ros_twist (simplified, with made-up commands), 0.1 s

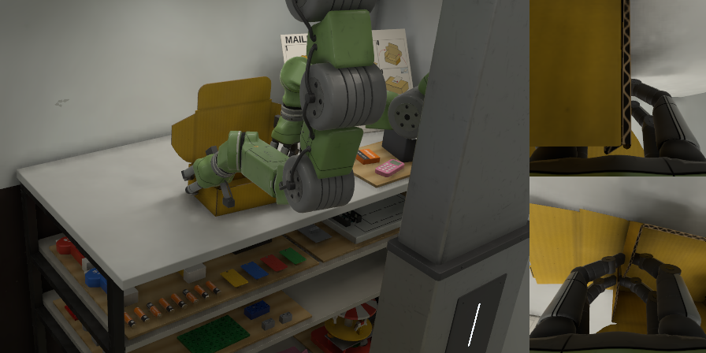R 466 -103 37, 2 1 -100, -11 99 1, 0, tips 18 5 141, 18 18 145, -18 6 141, -18 -8 141. L 526 121 39, 75 -7 -66, 9 100 0, 7, tips 19 7 145, 18 -15 144, -18 -14 145, -18 7 145. Base. Camera -706 965 826, 68 -58 -45, -62 -78 8

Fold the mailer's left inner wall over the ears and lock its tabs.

right_twist: {linear: {x: 0.000, y: 0.000, z: 0.000}, angular: {x: 0.00, y: 0.00, z: 0.00}}
right_gripper: {position: 0.000}
right_thumb: {thumb_x: 0.000, thumb_y: 0.000, thumb_z: 0.000}
right_index: {index_x: 0.000, index_y: 0.000, index_z: 0.000}
right_middle: {middle_x: 0.000, middle_y: 0.000, middle_z: 0.000}
right_ring: {ring_x: 0.000, ring_y: 0.000, ring_z: 0.000}
left_twist: {linear: {x: 0.003, y: 0.000, z: -0.012}, angular: {x: 0.00, y: 0.00, z: 0.00}}
left_gripper: {position: 0.000}
left_thumb: {thumb_x: 0.000, thumb_y: 0.000, thumb_z: 0.000}
left_index: {index_x: 0.000, index_y: 0.000, index_z: 0.000}
left_middle: {middle_x: 0.000, middle_y: 0.000, middle_z: 0.000}
left_ring: {ring_x: 0.000, ring_y: 0.000, ring_z: 0.000}
cmd_vel: {linear: {x: 0.000, y: 0.000}, angular: {z: 0.00}}
